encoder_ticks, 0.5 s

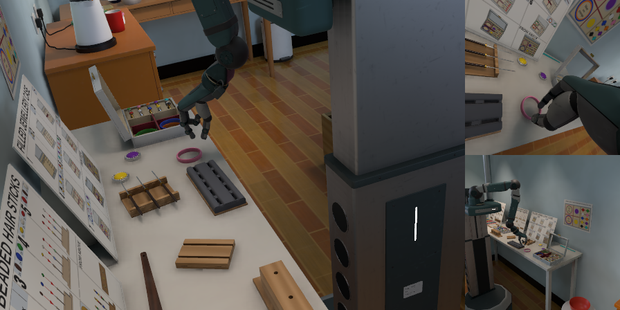R joints -52 73 123 -54 0, 289 317 70, 1 1 -100, 62 78 2, 6, tips 15 32 124, 16 62 125, 7 43 74. Torso joints 881. Base. Camera -851 514 615, 86 -21 -47, -30 -94 -14
1460,2881,3444,1435,2048,6,15,32,124,16,62,125,7,43,74,881,0,0,2048

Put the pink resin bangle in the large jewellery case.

1460,2881,3443,1437,2049,6,15,32,124,15,62,125,6,43,73,881,2,0,2048
